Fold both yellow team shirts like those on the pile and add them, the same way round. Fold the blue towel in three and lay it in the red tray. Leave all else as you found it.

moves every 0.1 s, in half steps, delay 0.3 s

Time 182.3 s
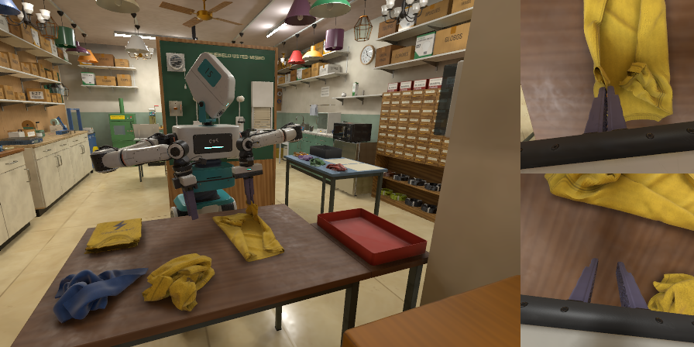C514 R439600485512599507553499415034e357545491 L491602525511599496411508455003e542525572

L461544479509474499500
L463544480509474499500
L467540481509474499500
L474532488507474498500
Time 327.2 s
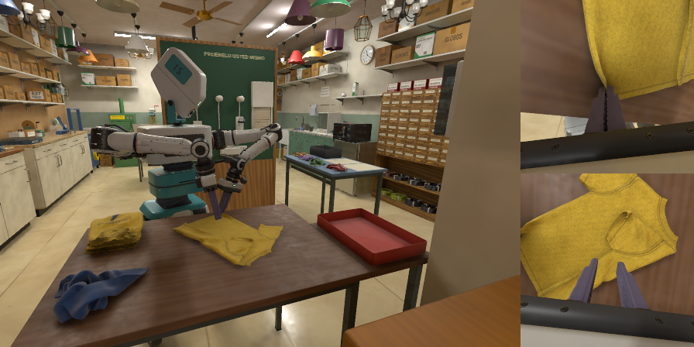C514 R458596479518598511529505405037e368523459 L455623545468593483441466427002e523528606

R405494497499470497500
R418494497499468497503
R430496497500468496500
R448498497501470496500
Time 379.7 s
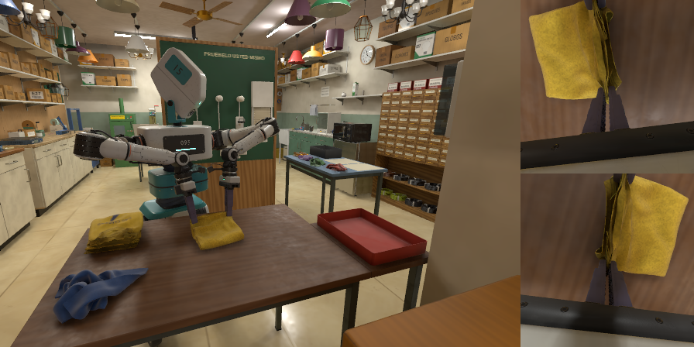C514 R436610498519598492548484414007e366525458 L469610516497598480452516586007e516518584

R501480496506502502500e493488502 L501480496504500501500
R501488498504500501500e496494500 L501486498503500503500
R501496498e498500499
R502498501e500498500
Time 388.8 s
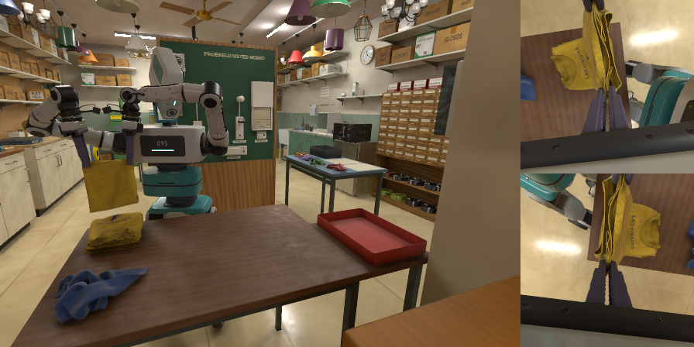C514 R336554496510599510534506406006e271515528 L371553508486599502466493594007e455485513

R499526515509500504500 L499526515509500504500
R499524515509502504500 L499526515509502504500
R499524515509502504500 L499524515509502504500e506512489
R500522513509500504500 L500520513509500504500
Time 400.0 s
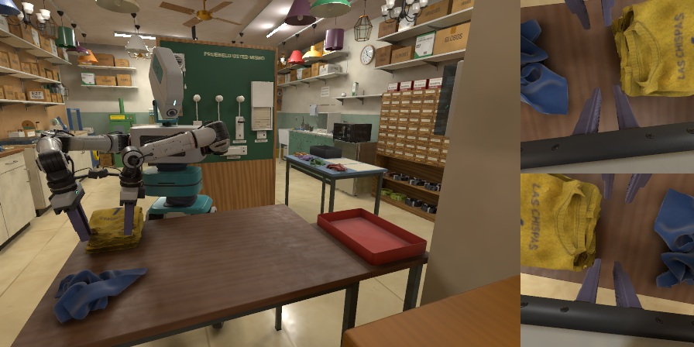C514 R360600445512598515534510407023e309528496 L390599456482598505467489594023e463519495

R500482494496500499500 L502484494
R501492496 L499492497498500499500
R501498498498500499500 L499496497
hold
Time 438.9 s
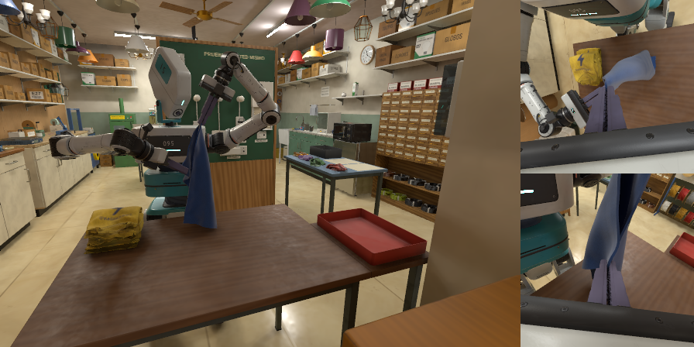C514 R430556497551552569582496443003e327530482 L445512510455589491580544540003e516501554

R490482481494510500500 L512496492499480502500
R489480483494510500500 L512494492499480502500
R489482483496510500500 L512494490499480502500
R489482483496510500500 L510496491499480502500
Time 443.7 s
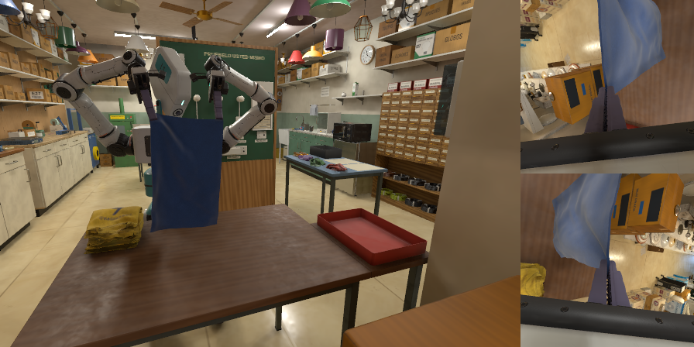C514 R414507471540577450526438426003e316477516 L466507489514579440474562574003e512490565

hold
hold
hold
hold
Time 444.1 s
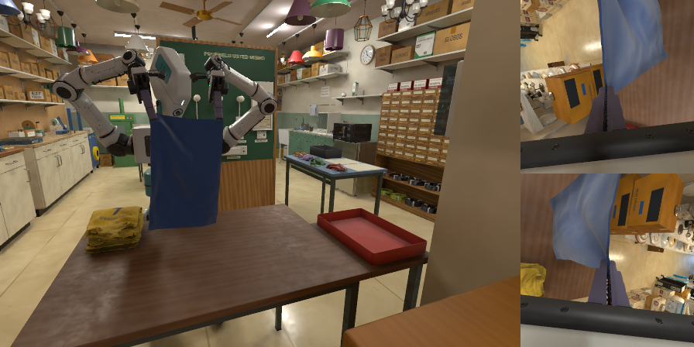C514 R414507471540577450526438426003e316477516 L466507489514579440474562574003e512490565

hold
hold
hold
hold
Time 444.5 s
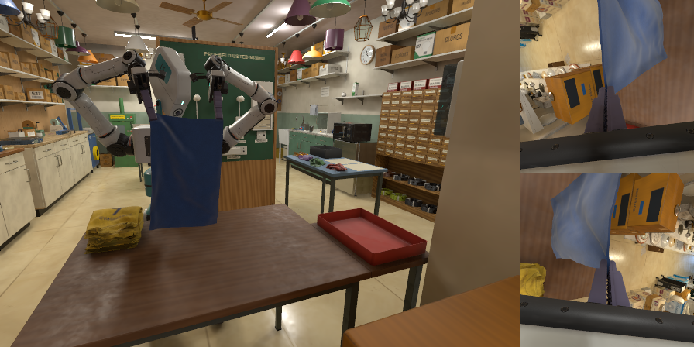C514 R414507471540577450526438426003e316477516 L466507489514579440474562574003e512490565

hold
hold
hold
hold
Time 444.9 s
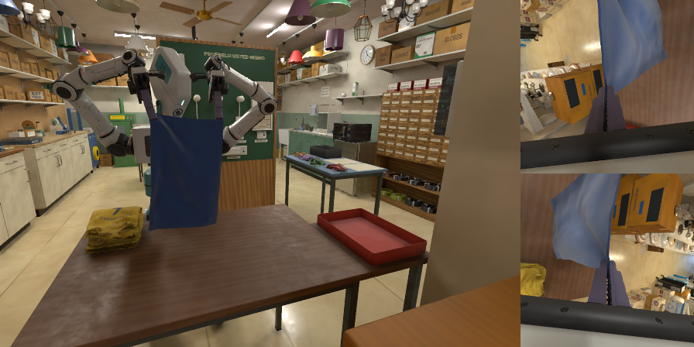C514 R414507471540577450526438426003e316477516 L466507489514579440474562574003e512490565

hold
hold
hold
hold
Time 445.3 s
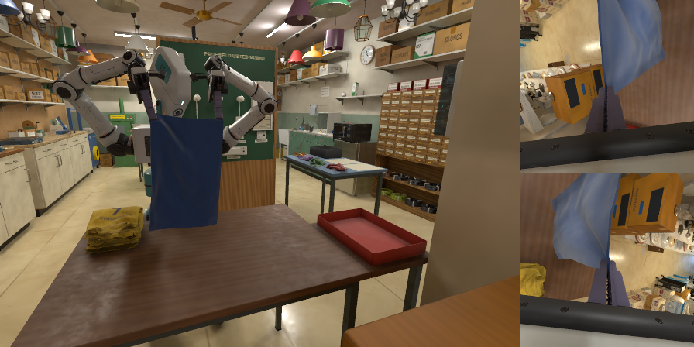C514 R414507471540577450526438426003e316477516 L466507489514579440474562574003e512490565

hold
hold
hold
hold
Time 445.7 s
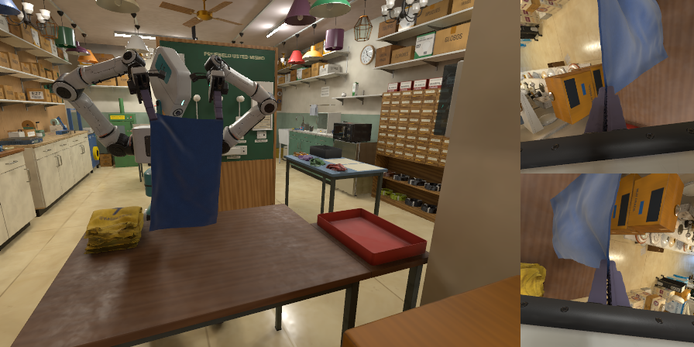C514 R414507471540577450526438426003e316477516 L466507489514579440474562574003e512490565

hold
hold
hold
B500500502
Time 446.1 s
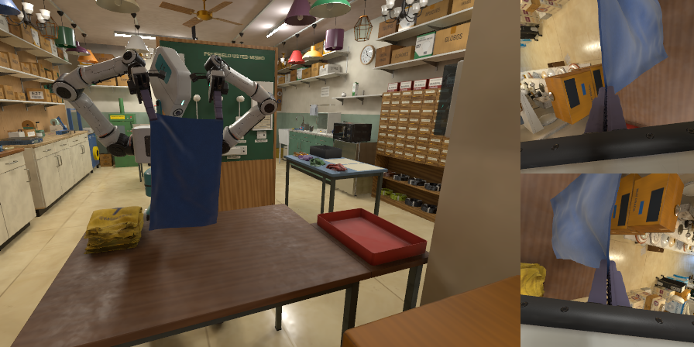C514 R414507471540577450526438426003e316477516 L466507489514579440474562574003e512490565

B500500512
B500500528
R502500501 B500500545
R504500501 L504500501 B500500557
B500500564
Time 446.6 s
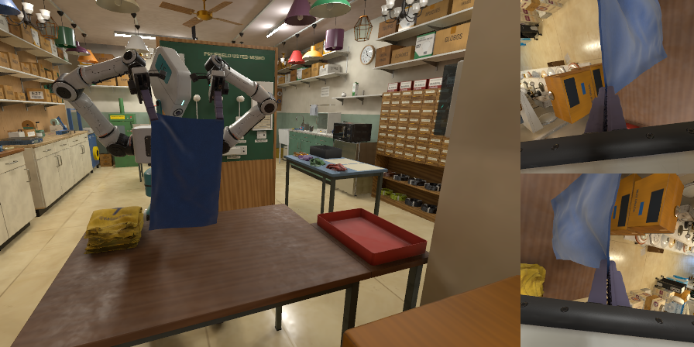C514 R417507472541577451528438426003e319477513 L468507491516579440472562574003e513490570

B500500564
B500500559
B500500548
B500500533
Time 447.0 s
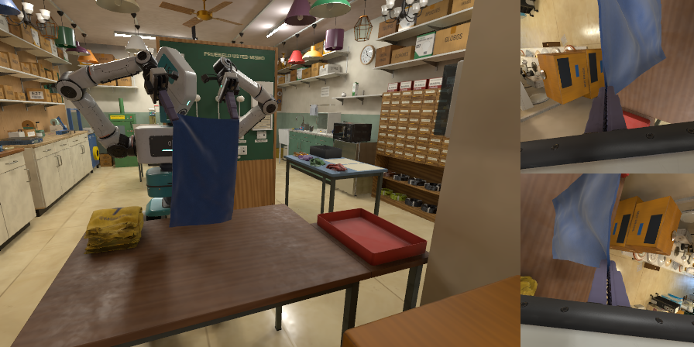C514 R436507478549577459540438432003e333477501 L484507506526579444460562568003e513491592

L498500499 B500500515
R496500499 L497500497
hold
hold
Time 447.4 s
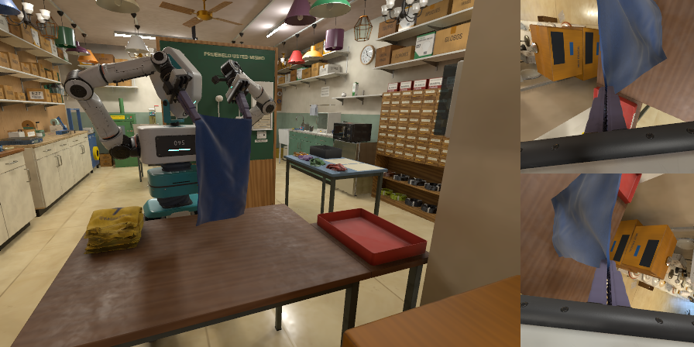C514 R449507484554577465549438438003e342477495 L493507519533578447451562562003e511491605

hold
hold
hold
hold
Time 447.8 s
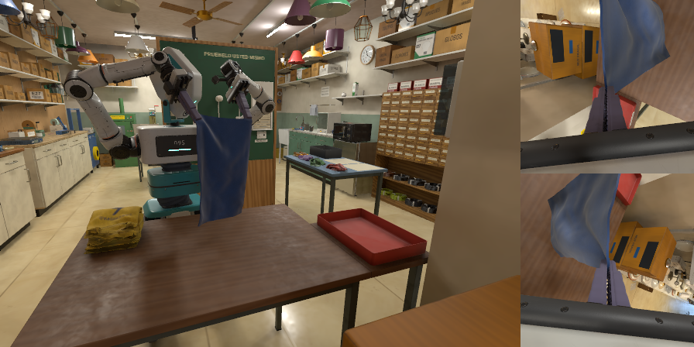C514 R449507484554577466549438438003e341477495 L492507518533579448451562562003e511490605

R500500496498500499500 L500500496498500499500
R501500492496502499500 L501500492496502499500
R500502487496504499500 L501500485497504497500
R500502483496504499500 L501500479497504497500
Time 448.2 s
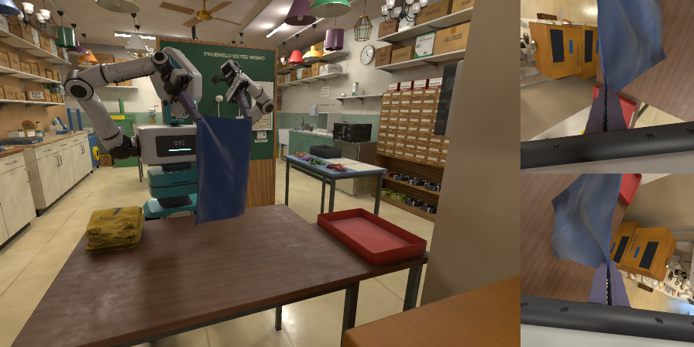C514 R449507484554577465549438438003e341477495 L492507518533578448451562562003e511490605

R499502474494502498500 L502502473496502499500
R499504470495502496500 L502504467496502499500
R498506465497504497500 L504504461494502498500
R500506461496504499500 L503502456495504496500
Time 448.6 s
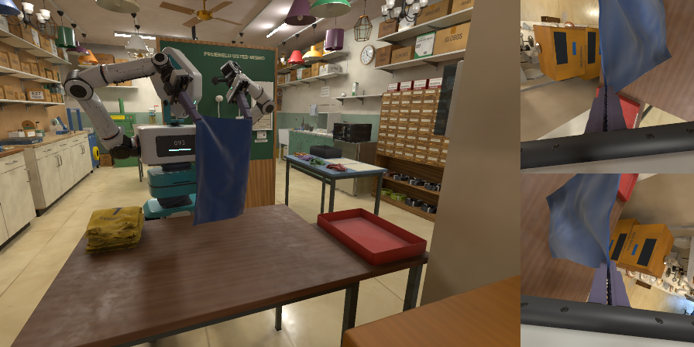C514 R449508481554575462546436439003e341477494 L492507514533576445454564561003e511491603

R501506458494502498500 L502504454
R500506455494502498500 L504504450496502499500
R499506452494504498500 L503504446494502498500e494494476
R499506451497504497500 L504502444494504498500
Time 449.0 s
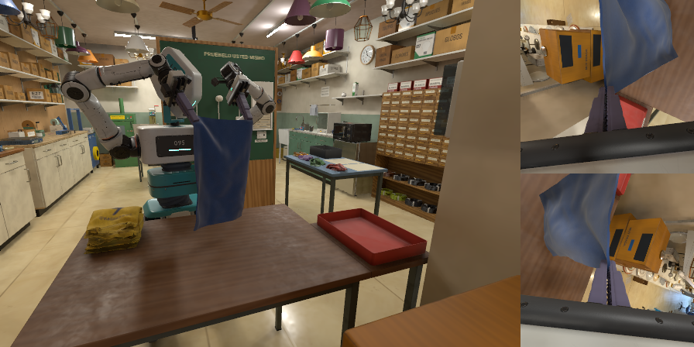C514 R449509473554573458544433440003e340479492 L493508506533574442457567561003e511490598

R500508449497504497500 L504504444495504496500
R499508446494504498500 L503506441495502496500
R499506446494504498500e498508493 L503504439494502498500
R499506446495504496500e496508492 L505504440494504498500
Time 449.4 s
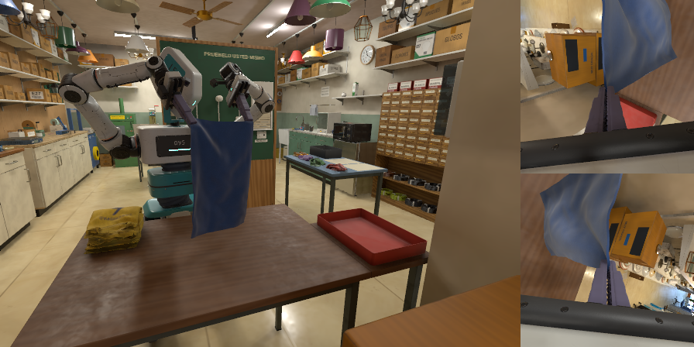C514 R448510463554571455541431440003e339482489 L494509494533573440459569560003e510489591

R499506446 L505504440494504498500
R499508446494502498500 L503504439494502498500
R499508446494504498500 L503504441495502496500e487498467
R499506451494504498500 L504504444495504496500e486500469
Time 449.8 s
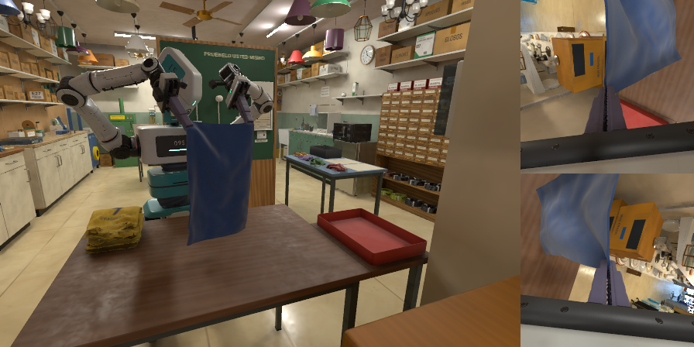C514 R448512451554569452538428441003e339484487 L495510481533570437461571559003e508489583

R500506453494504498500 L503502448494504498500e489504468
R500506453495504496500 L504504448494502498500e490506469
R499506457 L503504452495502496500e490504471
R498506461496504499500 L502504456495504496500e491504473
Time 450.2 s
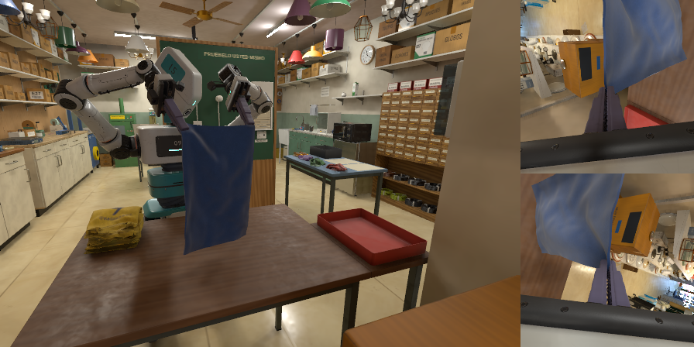C514 R448514439554566448536426443003e340487484 L496511468533568434464573558003e505490575

R500504466494504498500 L502502460
R500502470495504496500 L504500465494504498500
R500502472495504496500 L502500471
R500502478 L500500477495502496500
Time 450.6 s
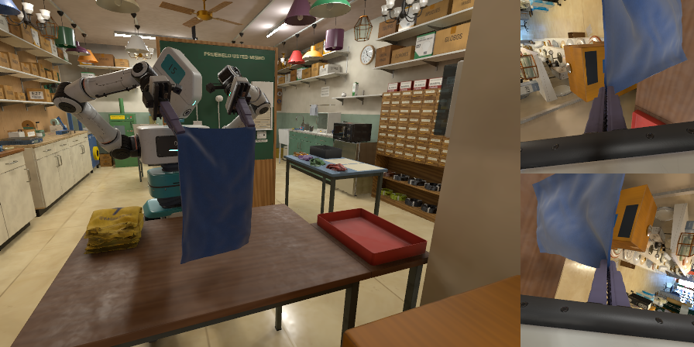C514 R448515430553564445534424444003e340489482 L496512458533565432467576556003e502491568

R499500487496502499500 L500500483495502496500
R499500491494504498500 L502500490496504499500
L501500496
hold
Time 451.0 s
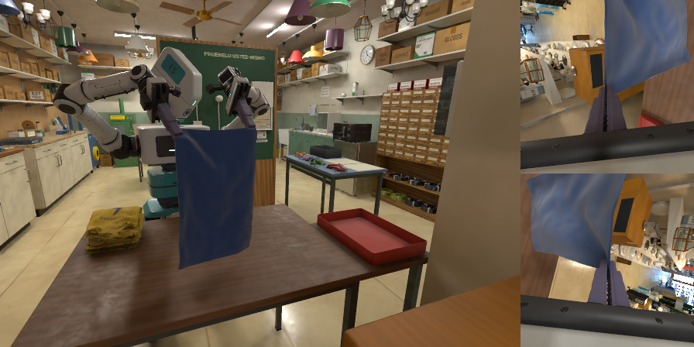C514 R448516425553562442531422445003e341490481 L497512452533562429469578554003e502492566

hold
hold
hold
hold
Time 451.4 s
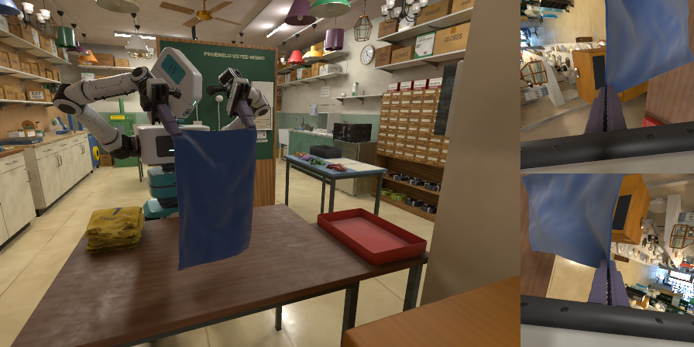C514 R448516424553560440530421447003e341490481 L497512451532562428470579554003e502492566

R497502501502500501500 L499502504
R496508505 L497508507502500501500
R495514509504500501500 L494514511504500501500
R493520514504500501500 L491520514504500501500
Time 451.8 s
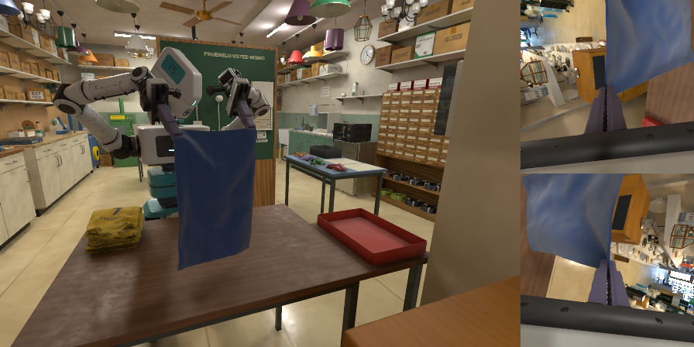C514 R448516424553560440530421447003e341490481 L497512451532562428470579554003e503492566

R491526518504500501500 L489526517504500501500
R489530519504500501500 L490530520504500501500
R487532523504500501500 L490532522504500501500
R487532523504500501500 L487534523504500501500e509500516
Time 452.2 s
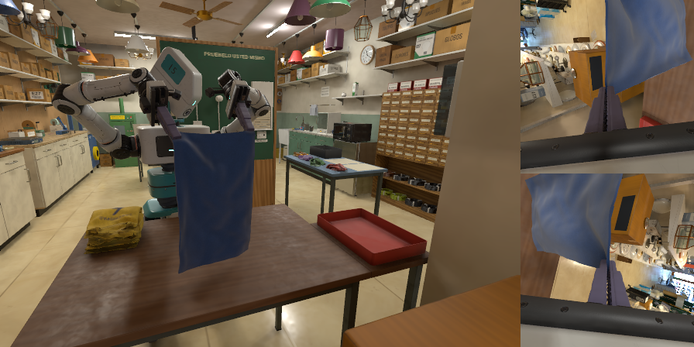C514 R447519427552562442531423444003e339491481 L495516453532563429469577556003e504493567

R487530523 L486532525504500501500
R486532525503500503500e487496506 L486530525505500504500
R486532527507500505500 L486532525507500505500
R486532527511500506500 L486534527509500505500
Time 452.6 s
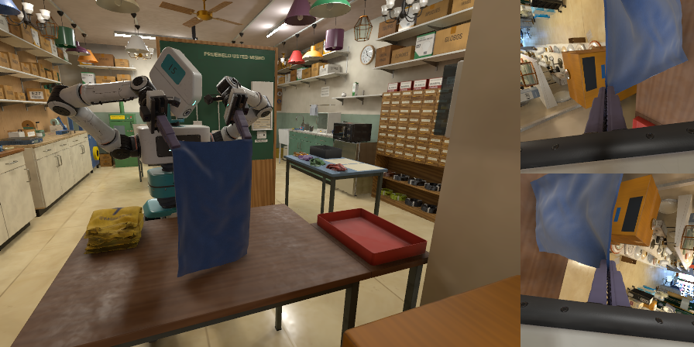C514 R444526431552564444531424443003e335492481 L493523458531565431469576558003e506494570

R483532528511500506500 L484534530511500506500
R482534532511500506500 L482534532512500507500
R481536533511500506500 L481534533513500505500
R482536536511500506500 L480534535511500504500
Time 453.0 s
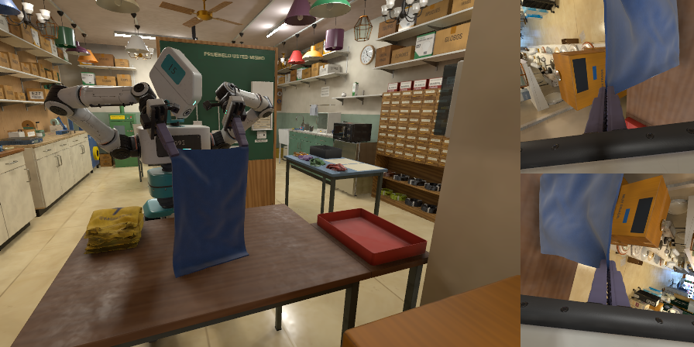C514 R441533437549569447534429439003e333492481 L490530464529570434466571561003e508495572

R480538537512500507500 L480538537511500506500
R479538539512500507500 L480538537511500506500e507500511
R479538539512500507500 L479538539511500506500e505500510
R477538538511500506500 L478538541511500506500e507502511
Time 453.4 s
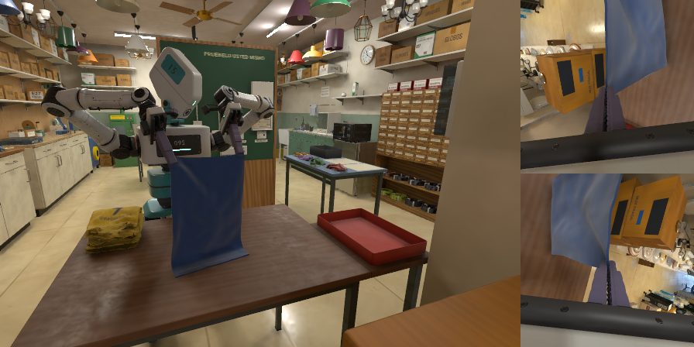C514 R437541444547575452537435434003e330493481 L485537471526576440463565567003e510496574

R476538540511500506500 L478538541512500507500
R476538540511500506500 L476538540512500507500
R478538541512500507500 L476538540512500507500
R478538541512500507500e493502502 L478536541511500506500
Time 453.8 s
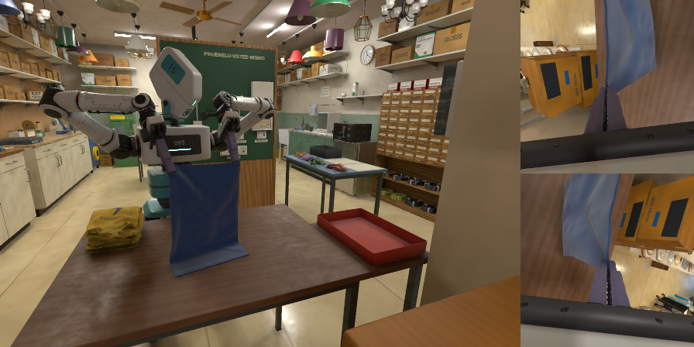C514 R432549453543580458540442429003e327494481 L481546480522581446461558571003e511496576

R478536541511500506500e492500504 L479536539511500506500
R479534539511500506500 L479536539511500506500
R480534537512500507500 L479534539512500507500
R480534537512500507500 L480532537512500507500
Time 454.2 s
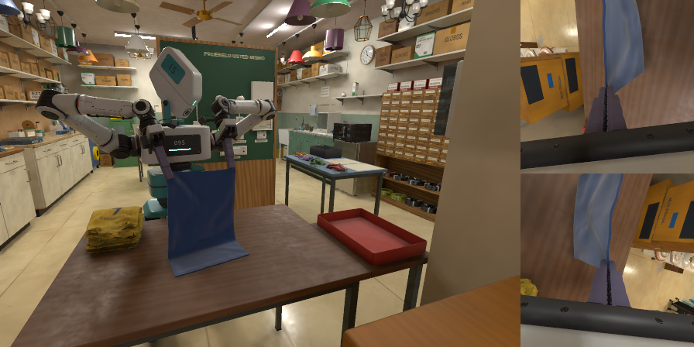C514 R428557461540584464542449425003e326495481 L476553488519586452458551575003e512498577

R480532537511500506500 L480532537513500505500e502502501
R480532537511500506500 L480534537511500504500e501500503
R476536540512500507500 L477534538511500506500
R476536542514500507500 L478534541512500507500
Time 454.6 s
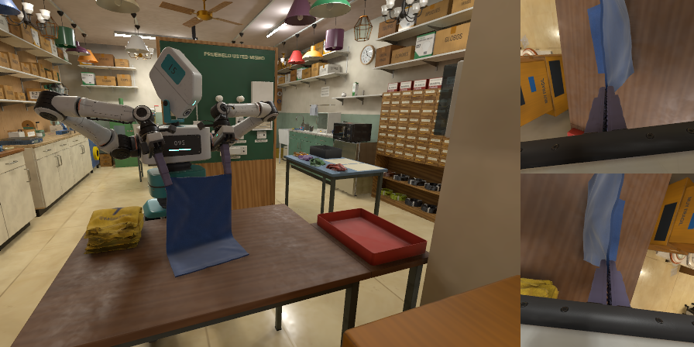C514 R423565470536589472544457421003e324496480 L471561497515591460456542579003e514500578

R478536541512500507500 L478536543514500507500
R478536543512500507500e501502498 L476536542512500507500
R475536544512500507500e500502500 L475536544512500507500
R476534542512500507500e500506496 L477536545512500507500
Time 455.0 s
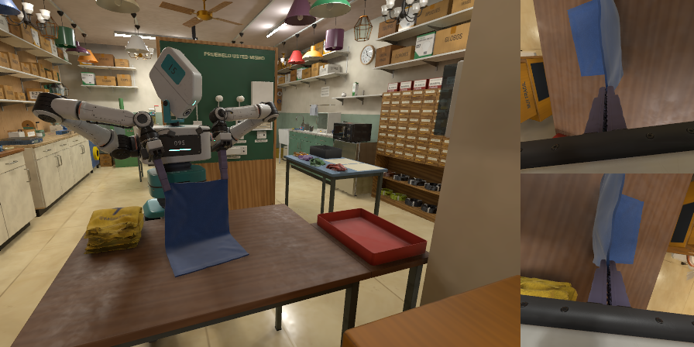C514 R418571478532592479545465418003e323497480 L467568505511594467454535582003e514500578

R476534540512500507500e502508494 L478536541512500507500
R478534541512498507500 L477534538512500507500
R479532539512500507500 L477530538512500507500
R480530537512500507500 L480528537511500506500
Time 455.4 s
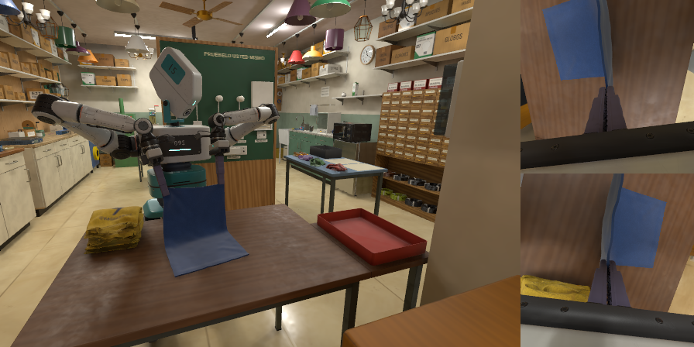C514 R412580488527596488547476415003e323499479 L461576515506597476453524585003e516503577

R481526533512500507500 L483526534510500508500
R484522530512500507500 L484524530512500509500e503506499
R486518525512500507500 L486518525512500507500e500502496
R488516521512500507500 L488514521513500505500
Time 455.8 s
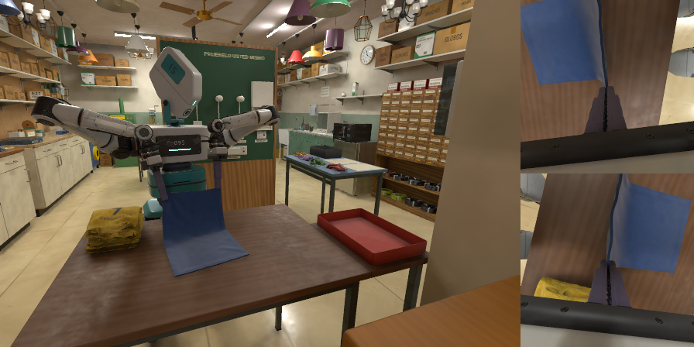C514 R408587496522597496548486414003e324501477 L457583523502599484452515586003e517506577

R492512516512500507500 L490512515512500507500
R494506511511500506500 L494508511511500506500
R498504506
R499500502502500501500 L499500502
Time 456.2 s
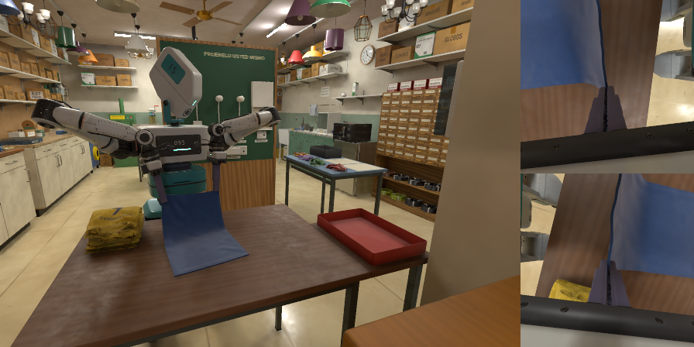C514 R405591502517598505548496413003e325503476 L454587528497600493451504587003e517507575

hold
R500500500
hold
hold
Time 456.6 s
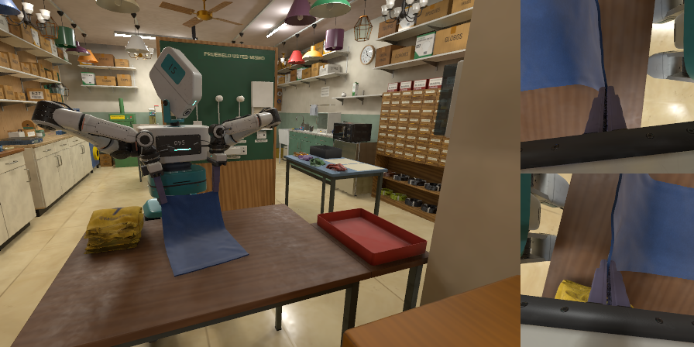C514 R404591503515598508548500413003e325504475 L453588529495600497451500587003e517507575

hold
R501500498506500502500 L501500498505502504500
R501502496509500505500 L501502496509502505500
R501506492511500506500 L504504491511500506500
R502506490511500506500 L506506485511500506500
R503508486509502505500 L507506481509500504500
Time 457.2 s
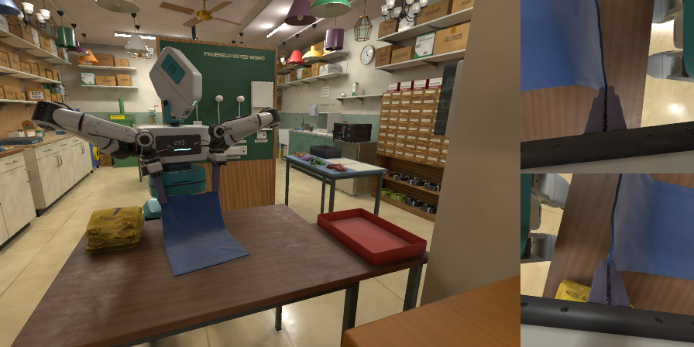C514 R405591503515598510548501413003e325504475 L453588529494600498452499588003e517508575

R506510483509502505500 L508506478509502504500
R506510483511502506500 L509506476509502505500
R505510481511502504500e513510494 L512508474509500505500
R505510481509500504500 L511508476509500505500
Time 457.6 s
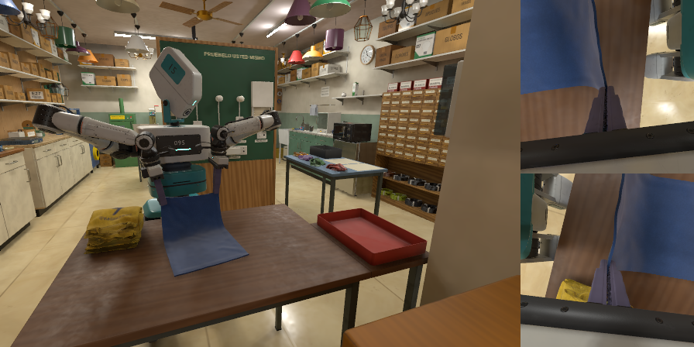C514 R405593500511598517548510413003e327507473 L454589526490599506452490587003e517511572

R508510479509500505500 L509508476509500505500
R508510479509500505500 L512510474509500505500
R510512480509500505500 L512512474509500505500
R510512478509500505500 L512516474509500505500e490512475
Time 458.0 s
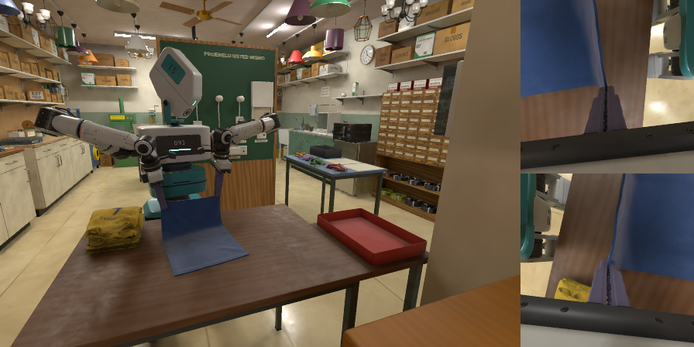C514 R406595496507597525547519414003e331510471 L457590521485598513454481587003e516515566

R511514476511500506500 L514516473509500505500
R514514475508500507500 L515518471509500505500
R516516474508500507500 L515520471509500505500
R515516476509500505500 L517522472509500505500
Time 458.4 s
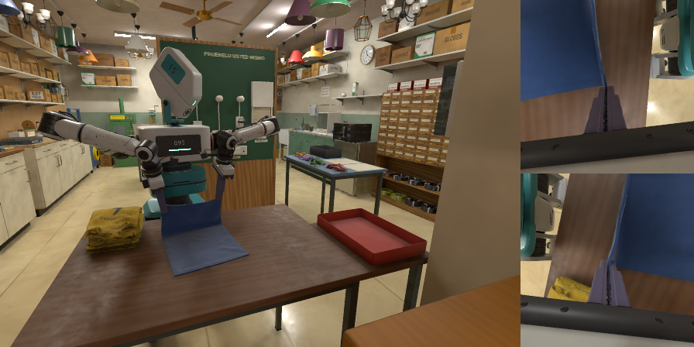C514 R408597492503595531546526415003e334512469 L459593516482596519455474585003e515517563

R514516475509500505500 L516522474509498505500
R513516477509500505500 L514520475509498505500
R512518479509500505500 L513520477509500505500
R510518480509500505500 L511522476507500505500
